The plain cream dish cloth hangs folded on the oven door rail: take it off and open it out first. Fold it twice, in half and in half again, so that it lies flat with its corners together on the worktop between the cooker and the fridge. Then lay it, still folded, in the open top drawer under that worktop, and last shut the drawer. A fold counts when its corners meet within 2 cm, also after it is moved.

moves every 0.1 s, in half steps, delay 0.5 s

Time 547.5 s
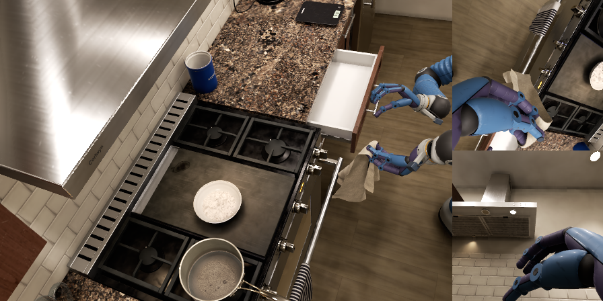C552 R587787494405511472478413543036t515516644i523567642m506567642r489568638e675869598 L563748422426519565489402516000t514463643i524453643m507452642r490458638e719718361

hold
hold
hold
hold
hold
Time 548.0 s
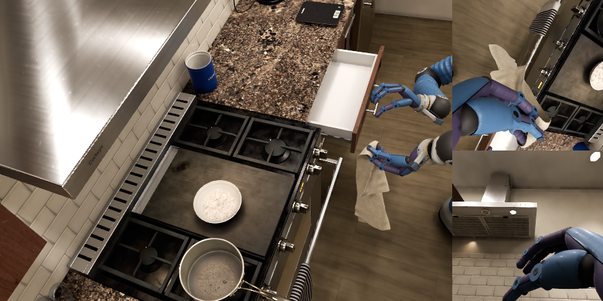C552 R587787494405511472478413543036t515516644i523567642m506567642r489568638e675869597 L563748422426519565489402516000t514463643i524453643m507452642r490458638e719718361

hold
hold
hold
hold
hold
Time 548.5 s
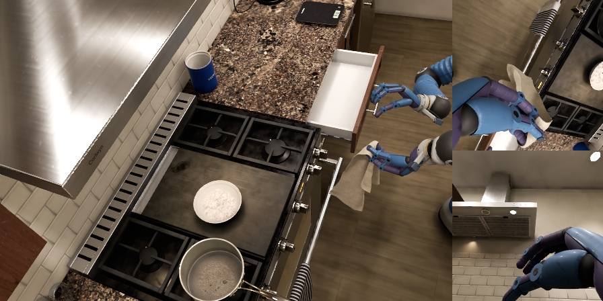C552 R587787494405511472478413543036t515516644i523567642m506567642r489568638e675869597 L563748422426519565489402516000t514463643i524453643m507452642r490458638e719718361

hold
hold
hold
hold
hold
